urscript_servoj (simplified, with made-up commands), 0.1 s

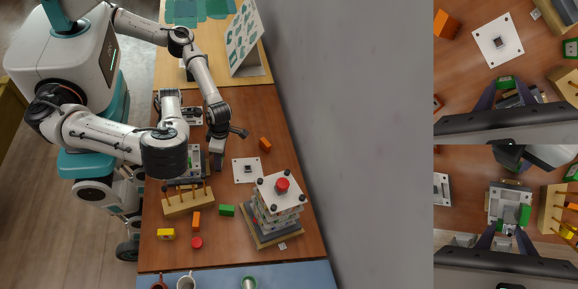R joints 101 33 -118 130 -91 67 -85, 276 -118 117, -11 0 -99, -1 -100 0, 51. L joints 77 -13 -103 58 -96 75 55, 447 -114 39, 0 0 -100, -30 -95 0, 51. Torso joints 385. Base. Camera 391 -721 931, 5 61 -79, 100 -9 -1
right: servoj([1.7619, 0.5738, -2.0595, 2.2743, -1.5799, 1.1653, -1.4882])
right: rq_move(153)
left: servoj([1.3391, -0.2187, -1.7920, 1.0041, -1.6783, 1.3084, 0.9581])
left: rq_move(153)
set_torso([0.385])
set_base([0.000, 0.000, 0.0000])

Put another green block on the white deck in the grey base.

right: servoj([1.7600, 0.5741, -2.0610, 2.2731, -1.5816, 1.1635, -1.4896])
right: rq_move(125)
left: servoj([1.3390, -0.2186, -1.7918, 1.0032, -1.6780, 1.3083, 0.9573])
left: rq_move(163)
set_base([0.000, 0.000, 0.0005])
